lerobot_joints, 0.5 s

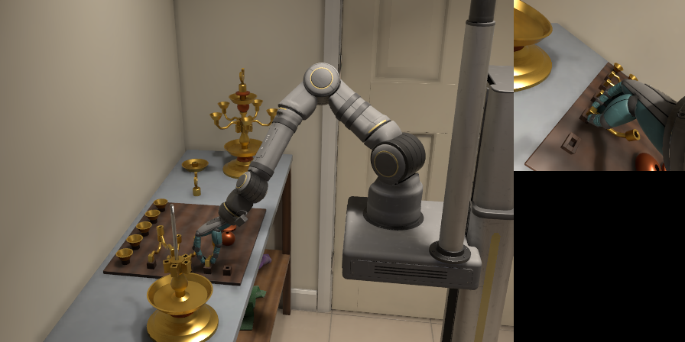R joints 33 51 50 117 -127 25 118, 511 131 46, 0 23 -97, 100 0 0, 12, tips 13 28 105, 17 52 106, 3 52 105. Torso joints 491. Base. Camera 146 1336 857, 17 -89 -42, -98 -18 -2
{"j1.pos": 33.2, "j2.pos": 50.7, "j3.pos": 50.2, "j4.pos": 117.0, "j5.pos": -126.6, "j6.pos": 25.3, "j7.pos": 117.6, "grip.pos": 14, "thumb_x.pos": 12.6, "thumb_y.pos": 27.9, "thumb_z.pos": 105.0, "index_x.pos": 17.4, "index_y.pos": 51.9, "index_z.pos": 105.7, "middle_x.pos": 3.0, "middle_y.pos": 52.4, "middle_z.pos": 105.5, "t1.pos": 490.9, "forward.pos": 0.0, "left.pos": 0.0, "turn_left.pos": 0.0}

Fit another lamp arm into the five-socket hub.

{"j1.pos": 33.2, "j2.pos": 50.7, "j3.pos": 50.2, "j4.pos": 117.0, "j5.pos": -126.6, "j6.pos": 25.3, "j7.pos": 117.6, "grip.pos": 0, "thumb_x.pos": 13.5, "thumb_y.pos": 40.8, "thumb_z.pos": 101.6, "index_x.pos": 17.6, "index_y.pos": 42.3, "index_z.pos": 103.3, "middle_x.pos": 3.9, "middle_y.pos": 46.3, "middle_z.pos": 103.9, "t1.pos": 490.9, "forward.pos": -0.2, "left.pos": 0.1, "turn_left.pos": 0.0}
